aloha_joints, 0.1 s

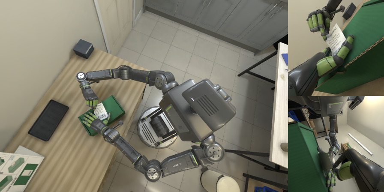R joints 33 47 -8 62 130 -100 -119, 482 -330 992, 43 71 -56, -40 70 59, 0, tips 15 38 123, 17 47 123, 6 45 63, -10 43 56, -22 42 51. L joints 71 -6 -90 65 52 -30 4, 523 -245 899, 35 -19 -91, -22 93 -28, 80, tips 113 -55 39, 25 -147 92, 1 -153 102, -18 -139 103, -40 -123 85. Torso joints 434. Base. Camera 362 -26 1885, -23 -23 -94, -86 51 9
[1.242, -0.110, -1.579, 1.126, 0.909, -0.518, 0.074, 0.83, 0.113, -0.055, 0.039, 0.025, -0.147, 0.092, 0.001, -0.153, 0.102, -0.018, -0.139, 0.103, -0.040, -0.123, 0.085, 0.576, 0.827, -0.134, 1.084, 2.268, -1.753, -2.073, 0.00, 0.015, 0.038, 0.123, 0.017, 0.047, 0.123, 0.006, 0.045, 0.063, -0.010, 0.043, 0.056, -0.022, 0.042, 0.051, 0.434, 0.000, 0.000, 0.000]

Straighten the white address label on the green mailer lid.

[1.248, -0.141, -1.609, 1.085, 0.918, -0.554, 0.049, 0.84, 0.115, -0.048, 0.046, 0.027, -0.143, 0.097, 0.004, -0.146, 0.110, -0.018, -0.138, 0.105, -0.040, -0.122, 0.085, 0.577, 0.855, -0.159, 1.111, 2.292, -1.718, -2.031, 0.01, 0.026, 0.070, 0.106, 0.022, 0.030, 0.114, 0.006, 0.045, 0.063, -0.010, 0.043, 0.056, -0.022, 0.042, 0.051, 0.434, 0.000, 0.000, 0.000]
